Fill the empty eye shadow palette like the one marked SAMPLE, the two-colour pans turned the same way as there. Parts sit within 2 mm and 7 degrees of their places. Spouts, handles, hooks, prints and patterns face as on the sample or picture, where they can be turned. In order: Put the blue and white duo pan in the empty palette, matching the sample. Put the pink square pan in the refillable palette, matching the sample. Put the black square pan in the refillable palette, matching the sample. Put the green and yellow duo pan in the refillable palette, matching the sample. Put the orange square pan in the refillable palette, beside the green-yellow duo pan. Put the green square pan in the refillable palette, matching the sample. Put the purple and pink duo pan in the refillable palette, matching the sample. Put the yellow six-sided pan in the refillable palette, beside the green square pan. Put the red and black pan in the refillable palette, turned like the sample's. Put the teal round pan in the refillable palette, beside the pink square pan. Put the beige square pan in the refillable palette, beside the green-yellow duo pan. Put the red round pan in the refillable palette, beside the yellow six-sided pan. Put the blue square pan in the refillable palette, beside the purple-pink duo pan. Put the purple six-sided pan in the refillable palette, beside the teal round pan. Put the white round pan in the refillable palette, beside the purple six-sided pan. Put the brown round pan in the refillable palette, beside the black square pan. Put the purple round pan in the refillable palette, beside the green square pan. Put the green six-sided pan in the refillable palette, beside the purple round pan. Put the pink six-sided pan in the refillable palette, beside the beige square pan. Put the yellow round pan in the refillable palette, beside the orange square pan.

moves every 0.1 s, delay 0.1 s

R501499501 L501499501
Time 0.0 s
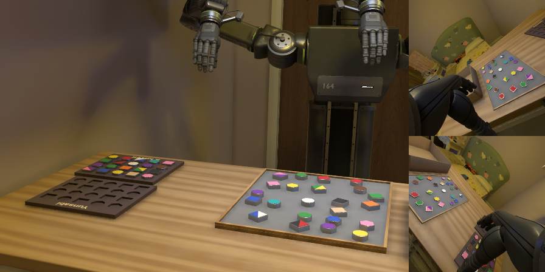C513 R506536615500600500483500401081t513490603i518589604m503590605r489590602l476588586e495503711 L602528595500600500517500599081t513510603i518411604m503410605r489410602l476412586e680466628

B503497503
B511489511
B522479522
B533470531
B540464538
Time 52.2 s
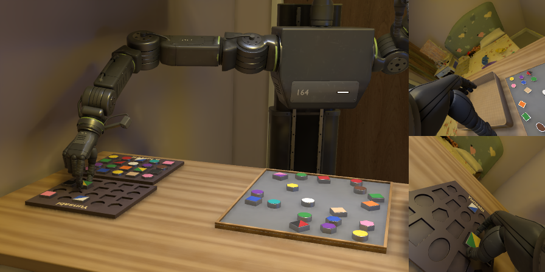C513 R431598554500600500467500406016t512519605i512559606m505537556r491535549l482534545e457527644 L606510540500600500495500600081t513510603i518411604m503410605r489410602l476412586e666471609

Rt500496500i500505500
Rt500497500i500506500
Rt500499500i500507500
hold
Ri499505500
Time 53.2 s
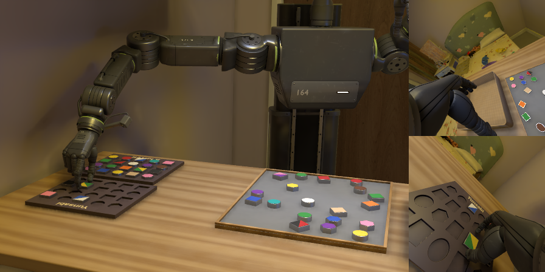C513 R431596554500600500467500406022t512516605i512565606m505537557r492535551l482534546e457526644 L606510540500600500495500600081t513510603i518411604m503410605r489410602l476412586e666471609

R513481499500497500500t501499500m500500504l501499502e499500506
R526483496500495500500i500499500r500500502l500500501
R539488494500493500500l500500502
R554493491500492500500r500500502
R564496489500492500500
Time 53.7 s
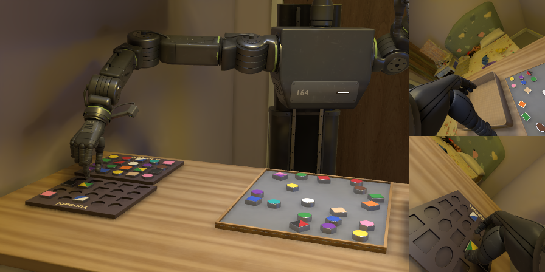C513 R440590552500600500473500404023t513515605i512564606m505537562r492535554l482533549e457526646 L606510540500600500495500600081t513510603i518411604m503410605r489410602l476412586e666471609

R570498488500492499500r500499501
R572499488500491499500
R572499488500491499500r500499501
R573499488499491500500
R573499488499492500500
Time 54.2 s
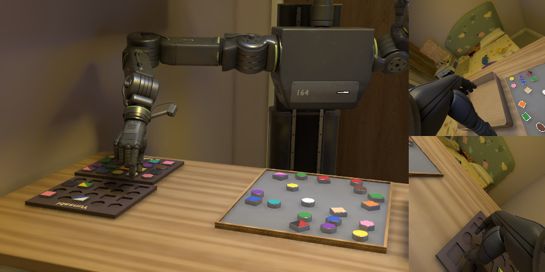C513 R468590547500600501484501401023t513515605i512564606m505537562r492534555l482533550e457528641 L606510540500600500495500600081t513510603i518411604m503410605r489410602l476412586e666471609

R573499488499492500500
R573499487500491499500
R573499487500491500500e508514460
R573499487500491500500
R573498488500491500500
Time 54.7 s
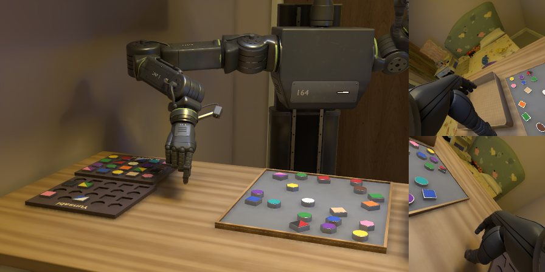C513 R497590541500600500496500400023t513515605i512564606m505537562r492534556l482533550e460534627 L606510540500600500495500600081t513510603i518411604m503410605r489410602l476412586e666471609

R573498488500492500500
R573498488500492500500
R573499488499492499500
R573499488499491499500
R573499488499491500500
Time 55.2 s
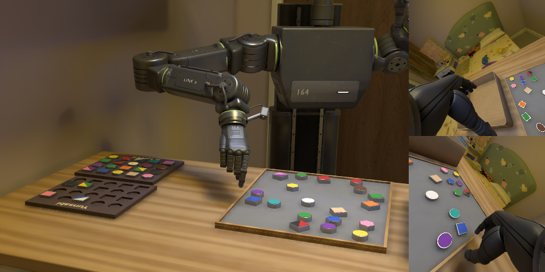C513 R526590536500600500508500400023t513515605i512564606m505537562r492534556l482533550e469541607 L606510540500600500495500600081t513510603i518411604m503410605r489410602l476412586e666471609

R573499488500491500500e540511451
R573499488500492500500
R573499488500492500500
R573499488500492500500
R572499488499491499500
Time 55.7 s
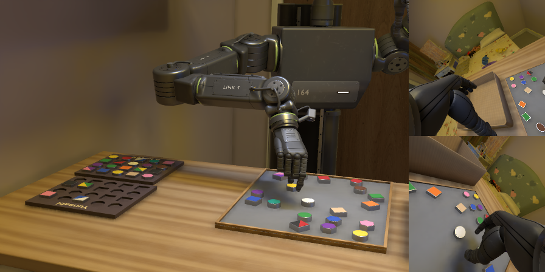C513 R556590530500600501520501402023t513515605i512564606m505537562r492534556l482533550e487546588 L606510540500600500495500600081t513510603i518411604m503410605r489410602l476412586e666471609

R570501489499491499500
R566503490499491499500e552505473
R558506491499492500500
R547509493499493500500
R533510495499494500500
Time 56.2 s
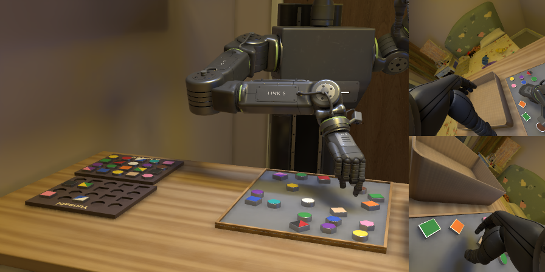C513 R582591525500600500531501405023t513515605i512564606m505537562r492534556l482533550e507548577 L606510540500600500495500600081t513510603i518411604m503410605r489410602l476412586e666471609

R520510497
R510507499
R504504500
hold
hold
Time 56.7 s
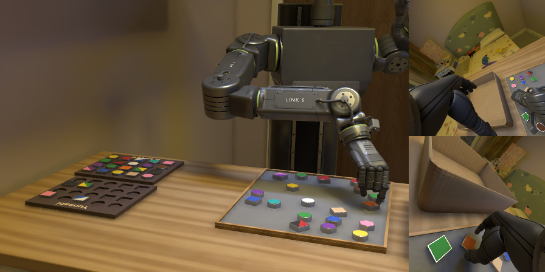C513 R590594524500600500535500406023t513515605i512564606m505537562r492534556l482533550e511550576 L606510540500600500495500600081t513510603i518411604m503410605r489410602l476412586e666471609

hold
hold
hold
R499500501
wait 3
R500503501500499500500
R500507501t500502500i500497500
R500509500t500505499i501494499r500500499
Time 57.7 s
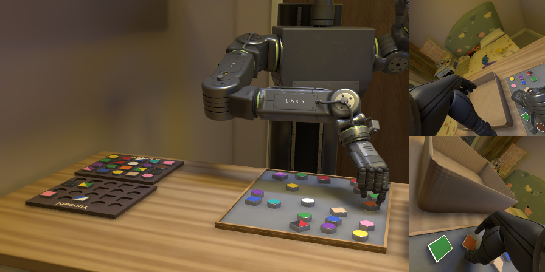C513 R589596524500600500536500407022t513515605i512563606m505537562r492534556l482533550e511550576 L606510540500600500495500600081t513510603i518411604m503410605r489410602l476412586e666471609

R500508500t500502500i500498500r500501500
R500505501r500501500
Rr500500501
hold
Rt500503500i500496500
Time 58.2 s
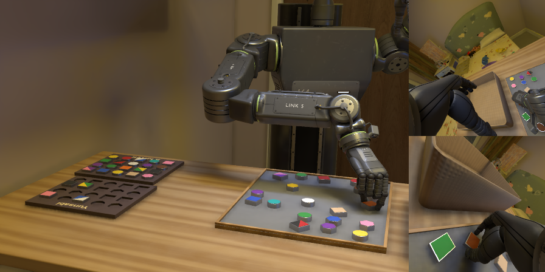C513 R589598524500600500536500407019t513517605i513561606m505537562r492534556l482533550e511552576 L606510540500600500495500600081t513510603i518411604m503410605r489410602l476412586e666471609

Rt500506500i500494500
Ri500494500r500500499
Rt500501500i500498500
Rt500505499i501494499l500500499
Rt500506498i501492498m500500497r500500497l500500498
Rt501508498i501491498
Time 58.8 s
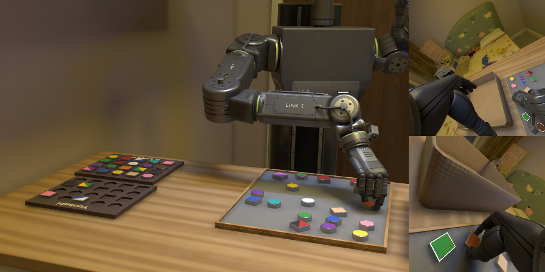C513 R589598524500600500536500407014t513521605i513557606m505537561r492534555l482533549e511552576 L606510540500600500495500600081t513510603i518411604m503410605r489410602l476412586e666471609

Rl501500498
Rm500500497r500500498l501500498
Rr500500498
hold
hold
R500494501m500500499r500501499l500501499
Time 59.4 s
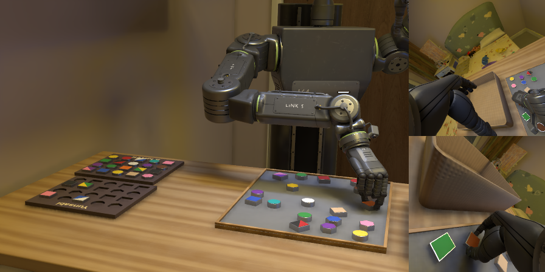C513 R589598524500600500536500407014t513521604i513557606m505537557r492534551l483533546e511552576 L606510540500600500495500600081t513510603i518411604m503410605r489410602l476412586e666471609

R499488501
R494482502500502500500
R486480503500503500500
R474482505500506500500e478489505
R460485507500507500500
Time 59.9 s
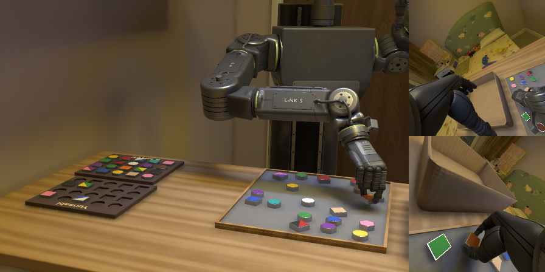C513 R587593524500600500534500406014t513521604i513557606m505537556r492534550l482534545e508549577 L606510540500600500495500600081t513510603i518411604m503410605r489410602l476412586e666471609

R447490510500509500500
R436494512500509500500
R430497513501510500500
R427499513501509500500
R427500514501509500500e449490538
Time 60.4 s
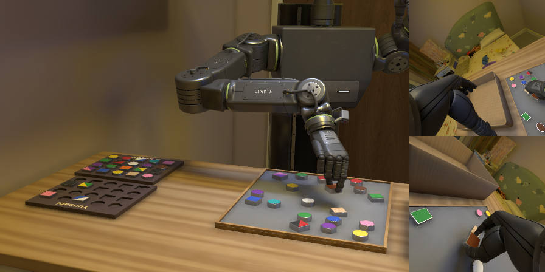C513 R561589528500600500521500402014t513521604i513557606m505537556r492534550l482534545e489547587 L606510540500600500495500600081t513510603i518411604m503410605r489410602l476412586e666471609

R427500514500509501500
R427499514500510501500
R427499514500510501500
R427499514501510500500
R427499514501509500500
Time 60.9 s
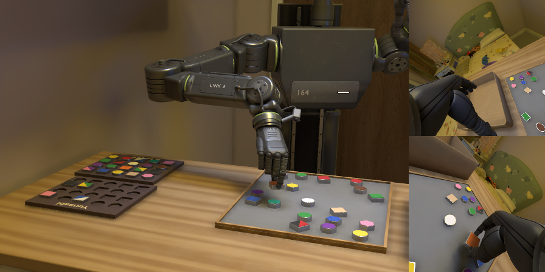C513 R534590533500600500509500400014t513521604i513557606m505537556r492534550l482534545e470542605 L606510540500600500495500600081t513510603i518411604m503410605r489410602l476412586e666471609

R428499513500509500500
R428500513500509500500
R428499513500510501500
R428499514500510501500
R428499514500510501500
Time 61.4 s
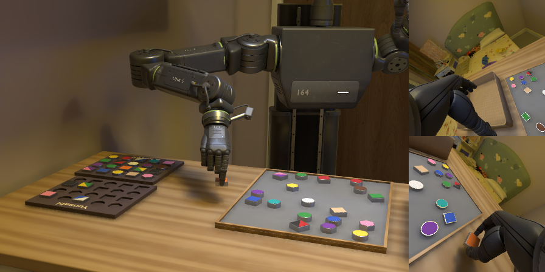C513 R505590538500600500496500400014t513521604i513557606m505537556r492534550l482534545e460535625 L606510540500600500495500600081t513510603i518411604m503410605r489410602l476412586e666471609

R428499514500509501500
R427499514500509500500
R427498514500509500500
R427499514500510500500
R428498513500510501500
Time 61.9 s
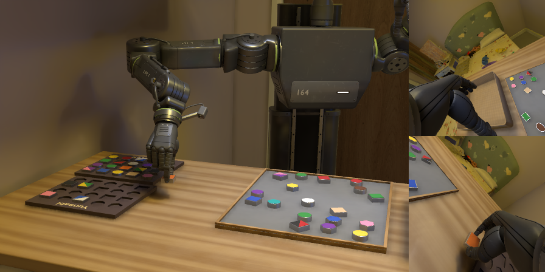C513 R472590544501600500482500402014t513521604i513557606m505537556r492534550l482534545e457529639 L606510540500600500495500600081t513510603i518411604m503410605r489410602l476412586e666471609

R430499513500510501500
R434499513500509501500
R443503511500509501500
R454506510500508501500
R468509507500507501500
